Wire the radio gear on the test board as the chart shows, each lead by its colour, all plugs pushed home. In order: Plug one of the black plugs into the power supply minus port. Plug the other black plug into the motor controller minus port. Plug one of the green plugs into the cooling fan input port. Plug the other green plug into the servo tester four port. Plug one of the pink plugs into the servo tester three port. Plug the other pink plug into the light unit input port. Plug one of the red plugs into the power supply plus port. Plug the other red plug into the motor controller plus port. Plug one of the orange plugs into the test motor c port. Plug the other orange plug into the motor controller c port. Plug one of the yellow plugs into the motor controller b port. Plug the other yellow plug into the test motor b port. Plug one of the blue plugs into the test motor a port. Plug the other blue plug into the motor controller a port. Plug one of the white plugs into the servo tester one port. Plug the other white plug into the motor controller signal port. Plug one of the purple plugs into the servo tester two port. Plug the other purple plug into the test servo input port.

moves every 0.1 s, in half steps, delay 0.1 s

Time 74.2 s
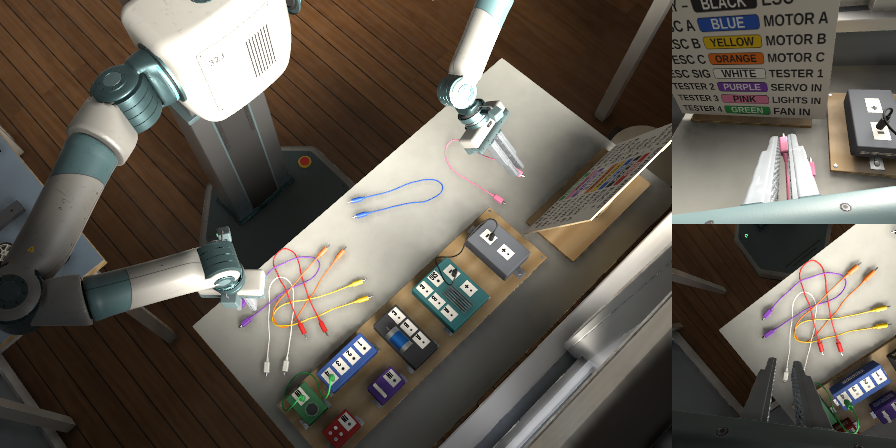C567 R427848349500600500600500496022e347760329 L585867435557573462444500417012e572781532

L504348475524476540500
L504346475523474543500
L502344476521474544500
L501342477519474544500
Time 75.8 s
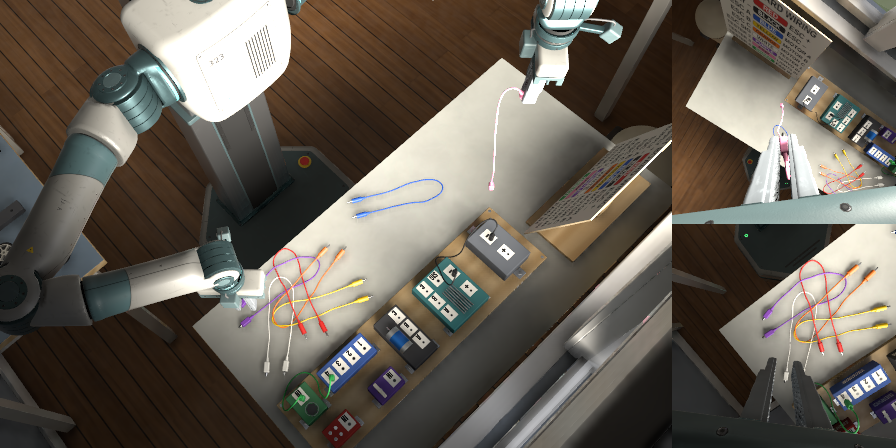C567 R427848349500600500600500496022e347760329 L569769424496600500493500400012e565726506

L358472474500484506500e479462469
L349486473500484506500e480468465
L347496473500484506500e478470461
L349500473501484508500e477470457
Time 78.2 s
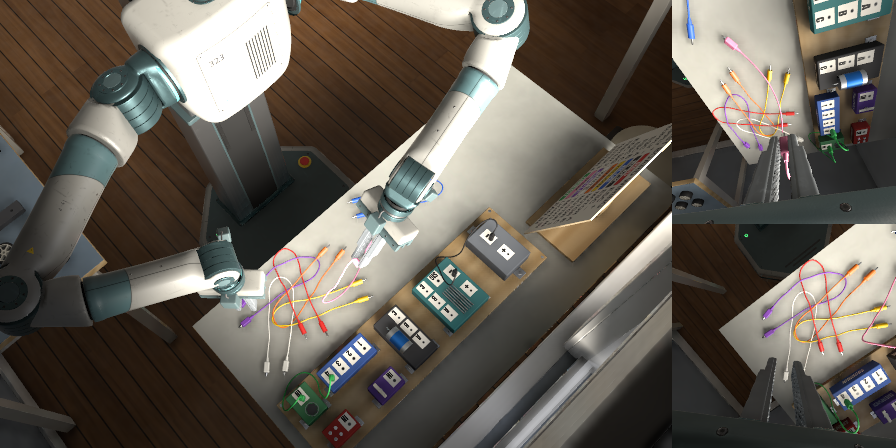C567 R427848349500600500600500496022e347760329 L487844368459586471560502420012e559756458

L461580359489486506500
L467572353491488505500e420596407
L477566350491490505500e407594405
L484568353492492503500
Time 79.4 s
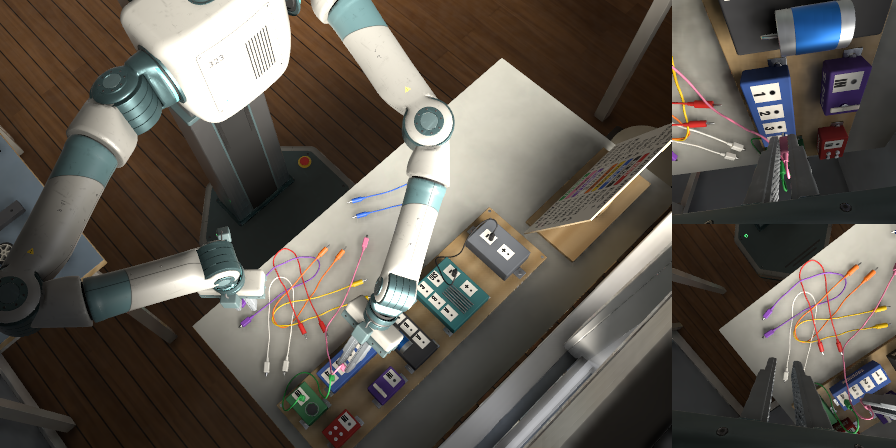C567 R427848349500600500600500496022e347760329 L478878321457581461568500426012e525796427

hold
hold
hold
hold
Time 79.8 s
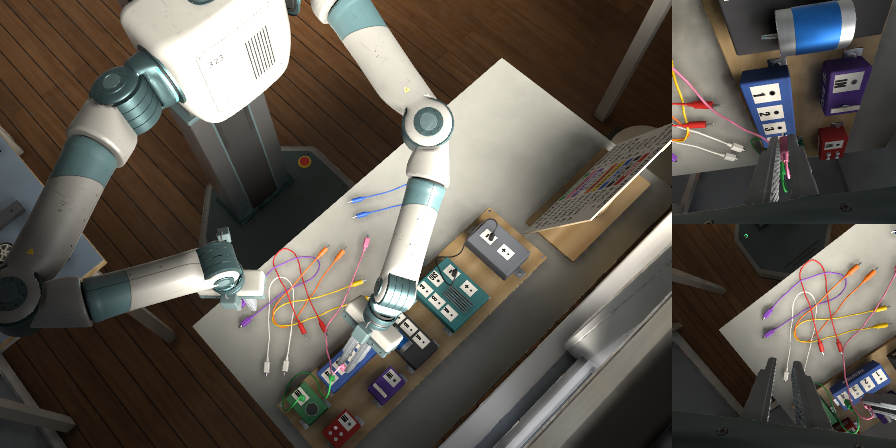C567 R427848349500600500600500496022e347760329 L478879321457582461568500426012e525796427

L502496506
hold
L502496506
hold
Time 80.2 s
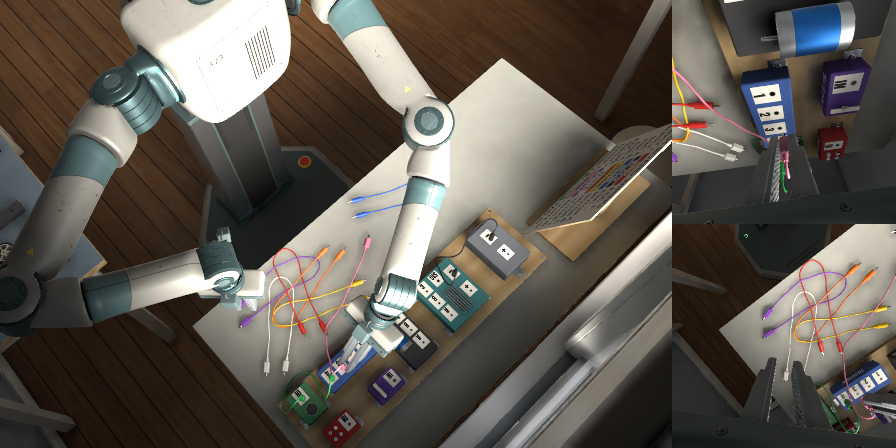C567 R427848349500600500600500496022e347760329 L479878321457582461568500427012e526796427

hold
hold
hold
hold
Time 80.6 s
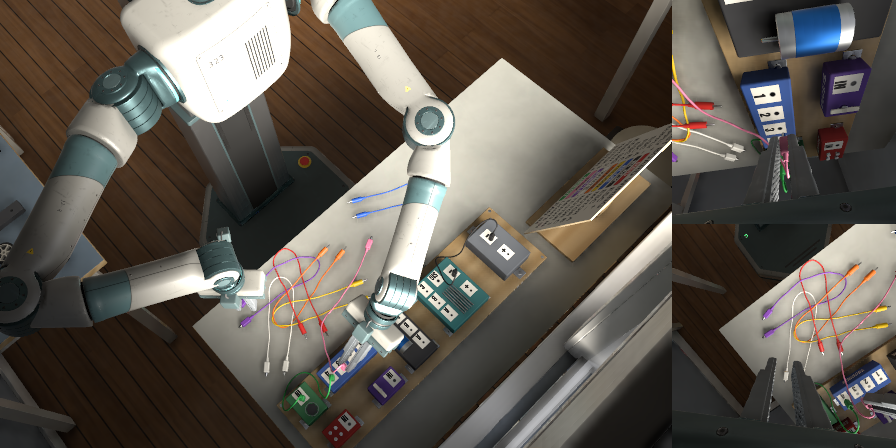C567 R427848349500600500600500496022e347760329 L479878321457582461568500427012e526796427

L499498504
L496502506
L494506506
L494510506
L496510506
L499510504
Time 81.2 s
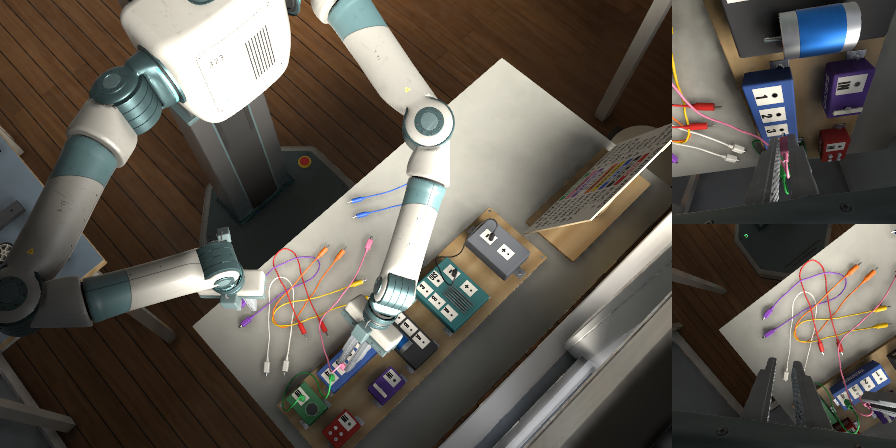C567 R427848349500600500600500496022e347760329 L478880322457582461568500426012e526797427

L499510504e490506495
L501512504
L501514504
L501516504
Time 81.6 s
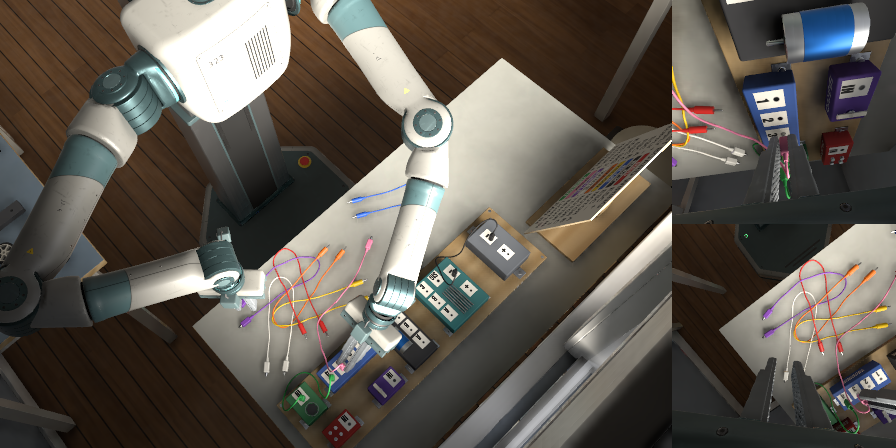C567 R427848349500600500600500496022e347760329 L478882322457581461568500426012e525798427

L501518504
L501522504
L501524504
L501528502
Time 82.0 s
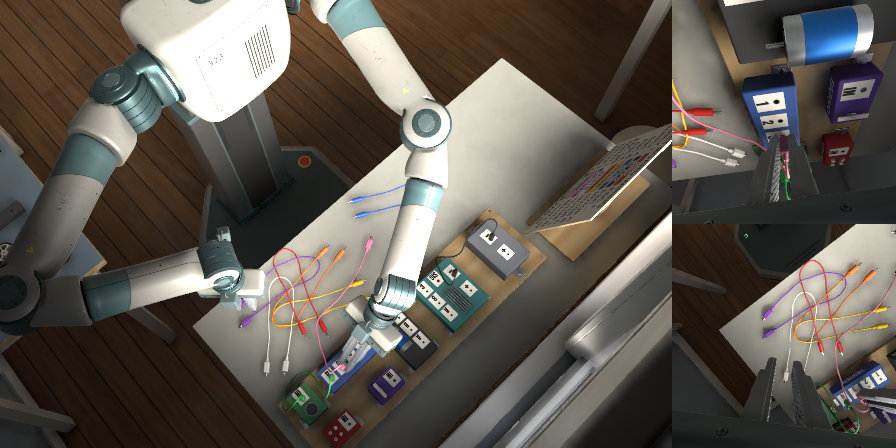C567 R427848349500600499600500496022e347760329 L478882322456581460568500426012e525799427

L501526504
L501498502500500500500
hold
hold
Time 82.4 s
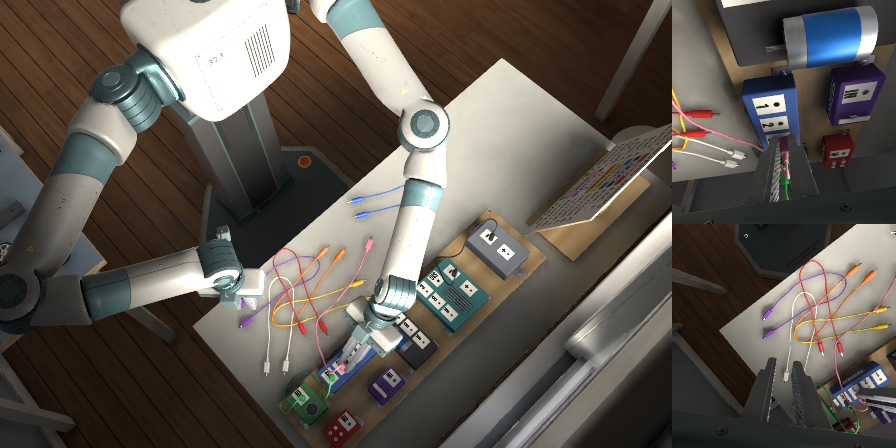C567 R427848349500600499600500496022e347760329 L478883322456580460568500426012e524801428

hold
hold
hold
L501498502498500501510
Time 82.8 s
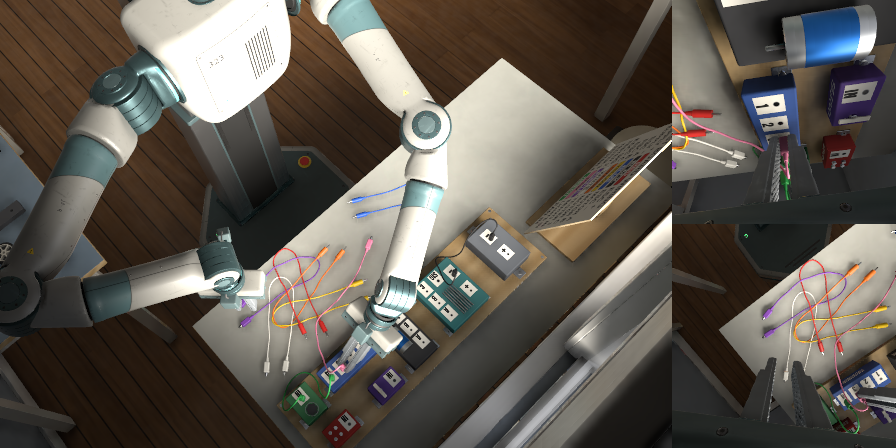C567 R427848349500600500600500496022e347760329 L478883322456581461567501426012e524800427

hold
hold
hold
hold
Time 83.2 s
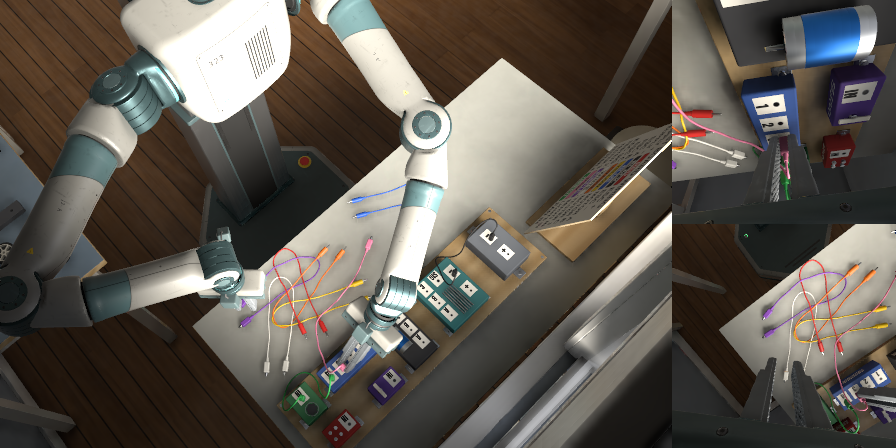C567 R427848349500600500600500496022e347760329 L478883322456581460567501426012e524800428

L499498503
hold
hold
L506482511
R504500505500500500512 L515464518
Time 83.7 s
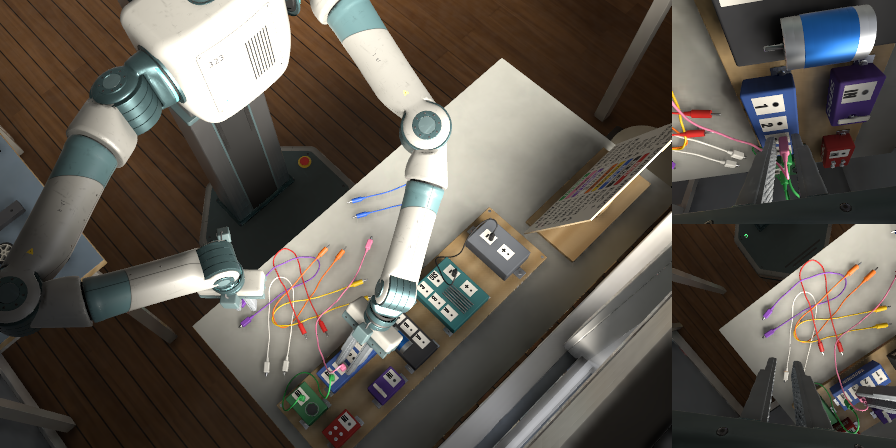C567 R427848349500600500600500496022e347760329 L478884322456580460567500426022e524800428

R517506513508502499500 L529434530e551448519
R537514523516506499500 L541414545502496499500e567430528
R567526541531512498500 L554410573505486496500e588402548
R592538553543516496500 L561420600508476493500e596384565
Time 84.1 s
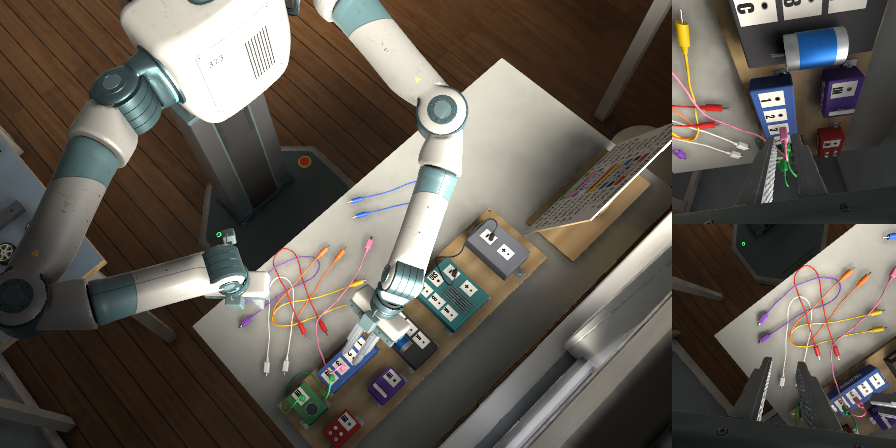C567 R431850351500600506600500494034e350761328 L483873327457581460569500427022e533793431

R608546565551518493500 L564436622511466490500e586366566
R618548568554518490500 L564448634514460491500
R619550570555520488500 L562458640516456490500e553368562
R619552570555520488500 L561466642518454492500
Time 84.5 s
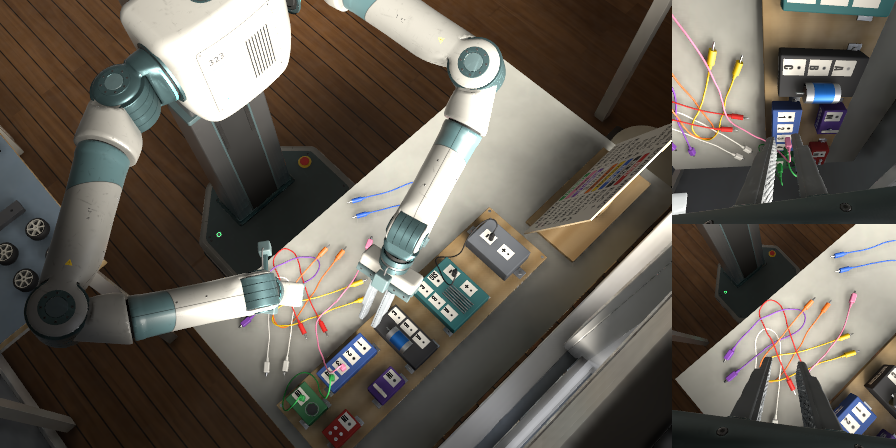C567 R449857361505594534599501484034e364766325 L494862346470585457582500443022e548770442

R619550570554520486500 L561468642518452492500
R620548569554520484500 L562470641521450493500
R619556572553520482500e569614517 L562474641521450493500e538446574
R613566572549520481500 L562478641521452495500e536454576
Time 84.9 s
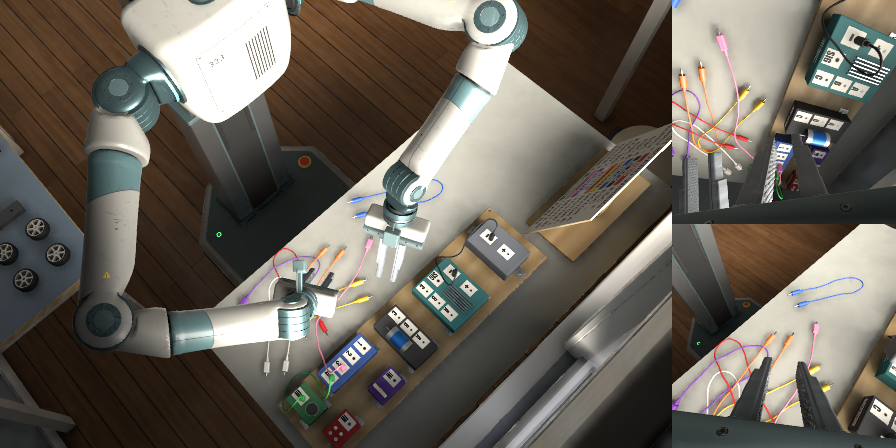C567 R469866372516578561596501473034e377782325 L504857370486591460595500468022e556753455

R597578569541516484500 L562478641520452496500e533460578
R576584563530514488500 L562480641520452497500e532464582
R550576549518510492500 L562482641523450499500e531468585
R530560534508506493500 L562482641523450501500e534486594
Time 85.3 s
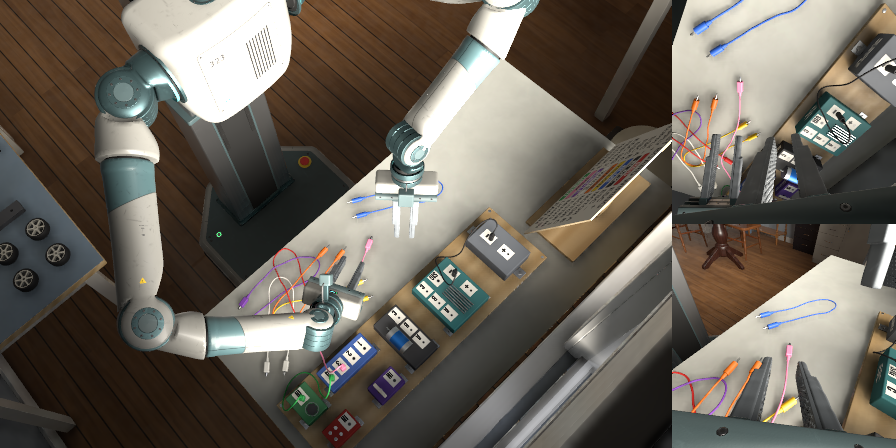C567 R485880383527560575594501465034e388802329 L515853393499595468600500496022e562746469

R513536519 L562484641522450501500e538506607
L564484641522452503500
L564486641521450506500e530512621
L562486641521450506500e527522630
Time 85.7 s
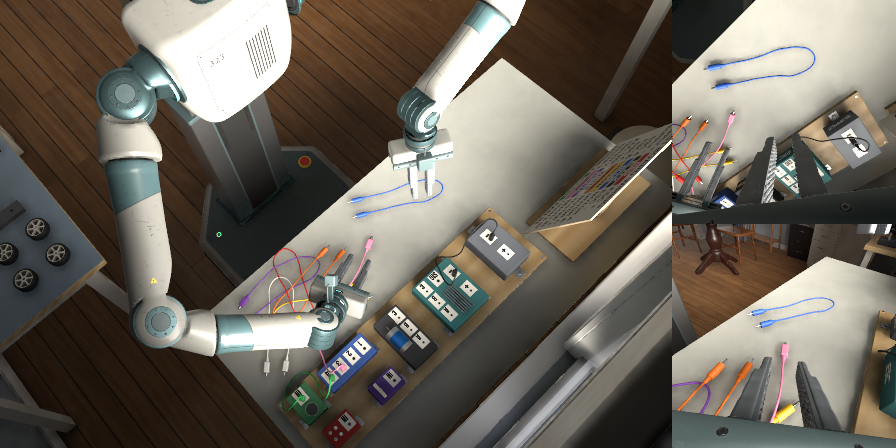C567 R488886387530557576593500464034e391809333 L526851417505598480597500525022e568745487

L562486641521450506500
L562486641520452508500
L560488634520454508500e504526638
L552490622518458509500e499536629
